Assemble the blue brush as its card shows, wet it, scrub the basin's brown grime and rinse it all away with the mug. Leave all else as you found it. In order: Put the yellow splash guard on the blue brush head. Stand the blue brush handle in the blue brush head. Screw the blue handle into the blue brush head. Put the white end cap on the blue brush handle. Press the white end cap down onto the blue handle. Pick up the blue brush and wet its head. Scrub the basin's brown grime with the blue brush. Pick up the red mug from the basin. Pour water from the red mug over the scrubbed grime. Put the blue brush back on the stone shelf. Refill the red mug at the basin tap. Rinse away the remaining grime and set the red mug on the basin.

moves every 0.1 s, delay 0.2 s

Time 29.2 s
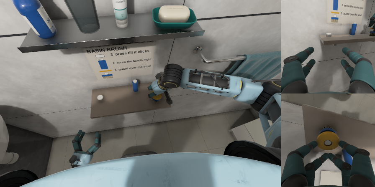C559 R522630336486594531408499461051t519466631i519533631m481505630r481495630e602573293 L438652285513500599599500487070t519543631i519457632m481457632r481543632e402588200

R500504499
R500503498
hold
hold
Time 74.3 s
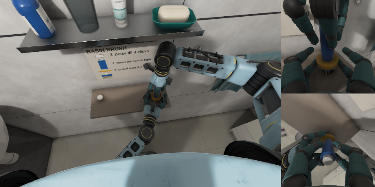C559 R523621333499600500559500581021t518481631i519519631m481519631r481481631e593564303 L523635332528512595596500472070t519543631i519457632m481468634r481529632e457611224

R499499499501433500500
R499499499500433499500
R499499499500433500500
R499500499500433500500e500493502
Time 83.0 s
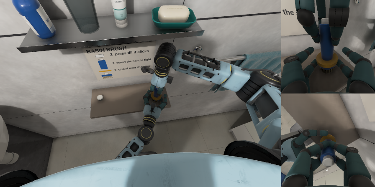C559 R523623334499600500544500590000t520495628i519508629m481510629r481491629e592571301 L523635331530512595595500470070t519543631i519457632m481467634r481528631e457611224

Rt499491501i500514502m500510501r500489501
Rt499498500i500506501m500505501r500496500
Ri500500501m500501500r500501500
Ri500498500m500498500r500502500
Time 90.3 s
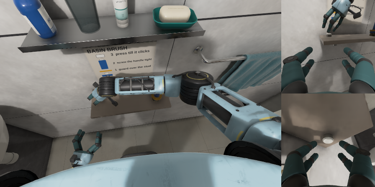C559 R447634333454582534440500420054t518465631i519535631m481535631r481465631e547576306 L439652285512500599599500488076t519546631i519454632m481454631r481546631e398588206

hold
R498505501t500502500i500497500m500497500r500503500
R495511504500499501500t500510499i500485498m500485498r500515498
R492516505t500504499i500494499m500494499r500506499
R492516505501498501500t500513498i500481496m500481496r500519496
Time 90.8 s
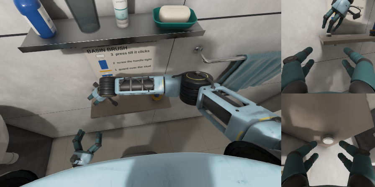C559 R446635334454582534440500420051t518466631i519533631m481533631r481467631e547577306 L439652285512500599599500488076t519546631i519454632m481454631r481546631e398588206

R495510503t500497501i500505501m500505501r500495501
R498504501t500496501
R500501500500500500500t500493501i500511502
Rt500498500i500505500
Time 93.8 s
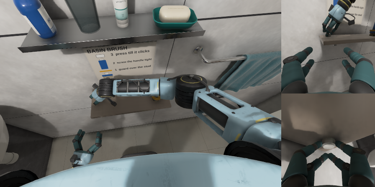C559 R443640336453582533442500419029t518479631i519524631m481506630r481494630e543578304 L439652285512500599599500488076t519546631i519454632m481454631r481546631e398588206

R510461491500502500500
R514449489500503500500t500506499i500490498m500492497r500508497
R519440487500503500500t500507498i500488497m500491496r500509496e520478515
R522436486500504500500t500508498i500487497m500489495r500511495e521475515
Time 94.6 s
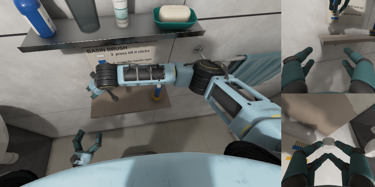C559 R453609329455581537437500423028t518480631i519524631m481506630r481494630e554569310 L439652285512500599599500488076t519546631i519454632m481454631r481546631e398588206

R569487498500512499500
R573495499499513499500
R573499500499513499500
R573500500500513500500
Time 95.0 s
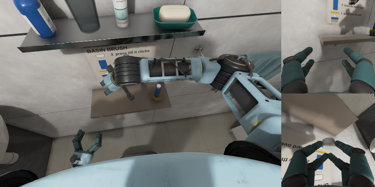C559 R474600328460581542427500431027t518480631i519524631m481505630r481494630e569565312 L439651285513500599599500487076t519546631i519454632m481454631r481546631e397588206

R573501501500513499500
R572502502500514499500
R569506508499514499500e556488466 L501500499
R563510514500513499500e548488465
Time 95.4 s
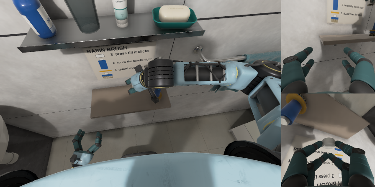C559 R499600328467581548418499443027t518480631i519524631m481505630r481494630e591564305 L439651285513500599599500487076t519546631i519454632m481454631r481546631e397588206

R550513518500511499500e536490471
R535512518500508499500t500509497i500485495m500488494r500512494
R519508512t500505499i500491498m500493497r500507497
R508504506t500504499i500492498m500494498r500506498
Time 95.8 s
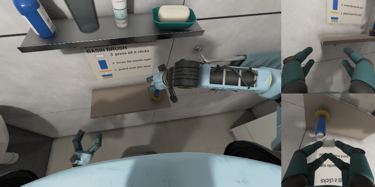C559 R519604333474581552410500456027t518480631i519524631m481505630r481494630e608561293 L439652286513500599599500487076t519546631i519454632m481454631r481546631e397588206

R502501501500501500500
Rm500494497
hold
hold
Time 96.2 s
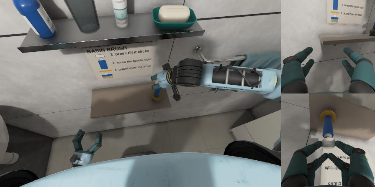C559 R523605336476582552409500458029t518479631i519524631m481506631r481494631e611560290 L439652286512500599599500488076t519546631i519454632m481454631r481546631e397588206

hold
hold
R499499498
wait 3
R500500499
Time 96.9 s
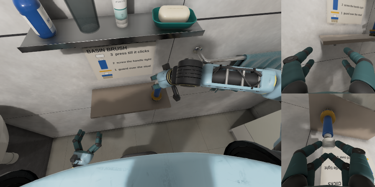C559 R523605336476582552409500459029t518479631i519524631m481506631r481494631e611560291 L439652286512500599599500488076t519546631i519454632m481454631r481546631e397588206

R500501500
R501503501501500501500
R501503501
R501503501
R501503500
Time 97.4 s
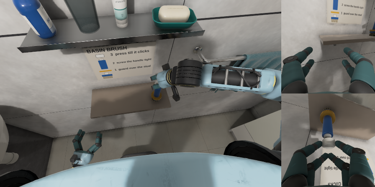C559 R523606336475581553409500458029t518479631i519524631m481506631r481494631e611560291 L439652286512500599599500488076t519546631i519454632m481454631r481546631e397588206

R501503500
R500503500
R500503499
R500503499
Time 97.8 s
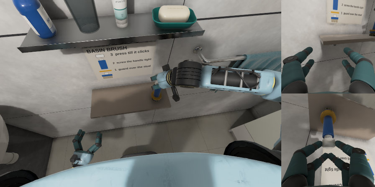C559 R523607337475581553409499458029t518479631i519524631m481506631r481494631e611561290 L439652286512500599599500488076t519546631i519454632m481454631r481546631e397588206

R501504499
R501504499t500506498i500490497m500492496r500508496
R501504499t500507498i500489497m500490496r500509496
R500504499t500508497i500487496m500489494r500511494
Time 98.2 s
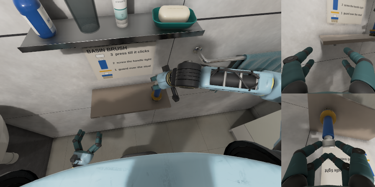C559 R523608337475581553409499458028t518480631i519524631m481506631r481494631e611561290 L439652286512500599599500488076t519546631i519454632m481454631r481546631e397588206

R500499499t501509497i500485495m500487493r500513493
hold
R501499499
hold
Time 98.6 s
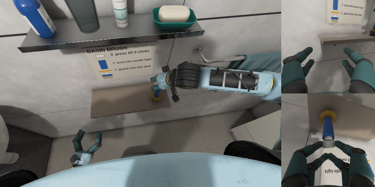C559 R523608337475581553409500458027t518480630i519523631m481506630r481494630e611562290 L439652286512500599599500488076t519546631i519454632m481454631r481546631e397588206

hold
hold
R501496498501498501500t500505499i500490497m500492496r500508496
R501493498503496502500t500504499i500493498m500494497r500505497
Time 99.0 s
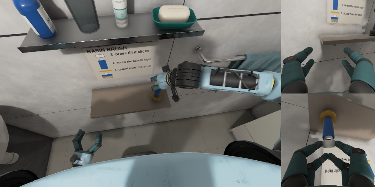C559 R523608337475581553409499458027t519480630i519523631m481505630r481494630e611561290 L439652286512500599599500488076t519546631i519454632m481454631r481546631e397588206

R501492498505492505500
R501493497507487507500
R502496497508484508500m500494498r500506498
R503497496509483508500t500505499i500490498m500492497r500508497
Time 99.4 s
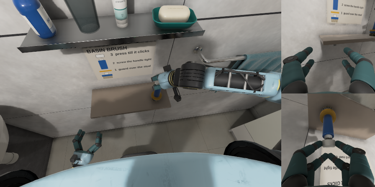C559 R523606336469578554412498453028t519480631i519524631m481506630r481493630e613560288 L439652285512500599599500488076t519546631i519454632m481454631r481546631e397588206

R502499496509483508500t500507498i501489497m500491496r500510496
R502499497509483509500i501487496m500489495r500511495
R502500497508483509500t499509497i501486496m500488494r500513494
R502500497508483509500t499510497i501484495m500486493r500514493
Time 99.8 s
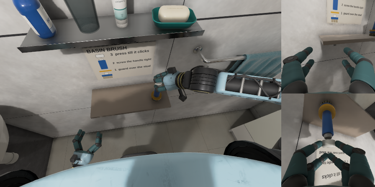C559 R523605335451569554424496436028t519480631i519524631m481506630r481494630e619557279 L439652286512500599599500488076t519546631i519454632m481454631r481546631e397588206

R502500497509482508500t500509498i501486496m500488494r500512494
R502499498509483508500t500507498i501487497m500489495r500510495
R502499498508484508500t500504499i501493498m500494497r500506497
R502499499507486507500i501493498
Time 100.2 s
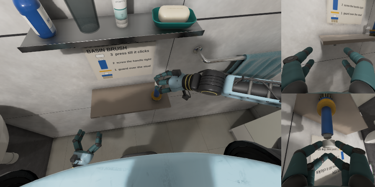C559 R523605334434558548440496420027t518480631i519523631m481505630r481494630e623554272 L439652286512500599599500488076t519546631i519454632m481454631r481546631e397588206

R501499500505491505500i501492498
Rt500504499i501492498
R500499500501499501500
hold
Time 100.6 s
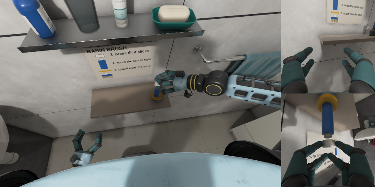C559 R523605334423549541452498412028t518480631i519524631m481506630r481494630e624552270 L439652286512500599599500488076t519546631i519454632m481454631r481546631e397588206

hold
R500500499
R500501499499500498500
R500501499498500497500
R501501499498500496500
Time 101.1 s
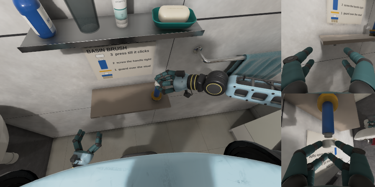C559 R523605334423548541452498412028t518480631i519524631m481506630r481494630e624552270 L439652286512500599599500488076t519546631i519454632m481454631r481546631e397588206

R501501499498500496500
R501502499497500496500
R500502499497500496500
hold
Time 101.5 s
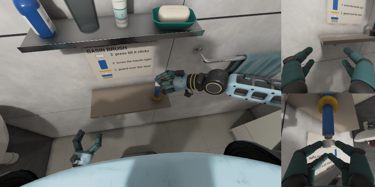C559 R524606334425553540452498412028t518480631i519524631m481506630r481494630e624552270 L439652286512500599599500488076t519546631i519454632m481454631r481546631e397588206

R500502499
R500502499
R500503499
hold
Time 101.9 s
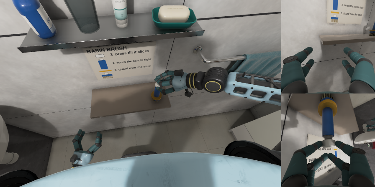C559 R524606334427556538452498412028t518480631i519524631m481506630r481494630e624552271 L439652286512500599599500488076t519546631i519454632m481454631r481546631e397588206

R500502500
R500502500
R500503499
hold
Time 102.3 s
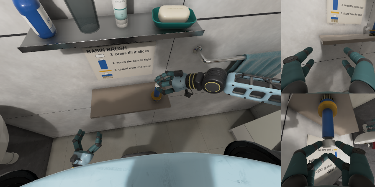C559 R524607334427556538452498412028t518480631i519524631m481506630r481494630e624552272 L439652286512500599599500488076t519546631i519454632m481454631r481546631e397588206

R500502499
hold
hold
hold
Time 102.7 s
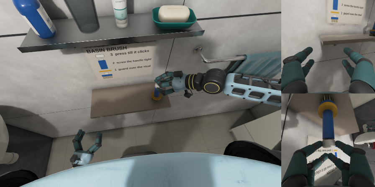C559 R524608334427556538452498412028t518480631i519524631m481506630r481494630e623553272 L439652286512500599599500488076t519546631i519454632m481454631r481546631e397588206

Rt500503499i501494498m500495498r500505498
Rt500501500i500498500m500498500r500502500
Rt500499500i500501500m500501500r500499500
Rt500497500i500503500m500503500r500497500
Rt500495500i500505500m500505500r500495500
Rt500483500i500516500m500526500r500475500
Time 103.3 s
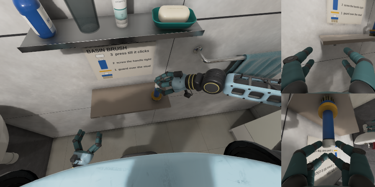C559 R524608334427556538452498412031t518478631i519525631m481507631r481492631e623553272 L439652286512500599599500488076t519546631i519454632m481454631r481546631e397588206

Rt500488500i500512500r500476500
Rt500494500i500505500r500481500
Ri500498500
Rm500504500
